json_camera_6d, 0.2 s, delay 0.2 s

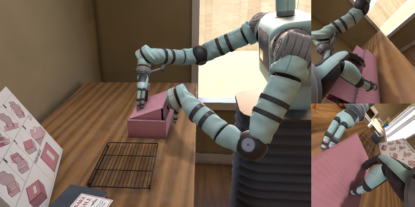R -48 -5 1312, 3 93 36, -23 36 -90, 67, tips 10 -1 104, 17 80 105, 3 78 105. L 68 40 1265, -4 73 68, 18 67 -72, 66, tips 13 0 105, 18 -79 105, 4 -78 106. Base. Camera 1378, -3 -93 -37
{"right": {"position": [-0.048, -0.005, 1.312], "rotation": [0.973, 0.059, -0.221, -0.227, 0.361, -0.904], "gripper": 0.067, "thumb": [0.010, -0.001, 0.104], "index": [0.017, 0.080, 0.105], "middle": [0.003, 0.078, 0.105]}, "left": {"position": [0.068, 0.040, 1.265], "rotation": [0.982, -0.094, 0.162, 0.183, 0.674, -0.716], "gripper": 0.066, "thumb": [0.013, 0.000, 0.105], "index": [0.018, -0.079, 0.105], "middle": [0.004, -0.078, 0.106]}, "base": [0.000, 0.000, 0.000]}

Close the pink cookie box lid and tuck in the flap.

{"right": {"position": [-0.039, -0.001, 1.313], "rotation": [0.971, 0.059, -0.231, -0.236, 0.360, -0.903], "gripper": 0.064, "thumb": [0.018, 0.001, 0.104], "index": [0.020, 0.076, 0.105], "middle": [0.003, 0.078, 0.105]}, "left": {"position": [0.067, 0.040, 1.265], "rotation": [0.981, -0.098, 0.166, 0.188, 0.673, -0.715], "gripper": 0.067, "thumb": [0.013, 0.000, 0.104], "index": [0.018, -0.079, 0.105], "middle": [0.001, -0.080, 0.105]}, "base": [0.000, 0.000, 0.000]}
